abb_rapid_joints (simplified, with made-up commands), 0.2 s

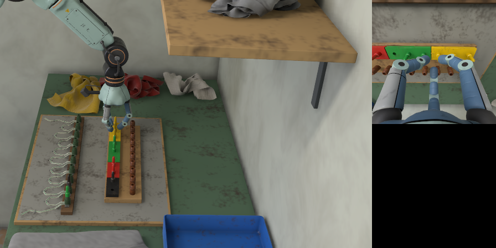R joints -7 45 84 -1 45 -52, 568 72 895, 1 0 -100, 51 86 0, 20, tips 0 -18 146, 16 9 147, -15 9 146. Torso joints 306. Base. Camera 556 -1576 1861, 13 86 -50, 99 -10 8
MoveAbsJ [-7.1,44.9,84.4,-1.3,44.6,-51.5], v10, fine, tool0;
g_MoveTo 19.8;
Set_thumb [0.0,-17.8,146.4];
Set_index [15.9,9.0,146.9];
Set_middle [-15.3,8.7,146.4];
Set_torso [305.6];
Set_base [0.0,0.0,0.0];

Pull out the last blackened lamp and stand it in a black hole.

MoveAbsJ [-3.5,42.0,89.8,-0.8,42.2,-55.4], v300, fine, tool0;
g_MoveTo 19.9;
Set_thumb [0.0,-17.6,146.5];
Set_index [16.0,9.1,146.9];
Set_middle [-15.4,8.8,146.4];
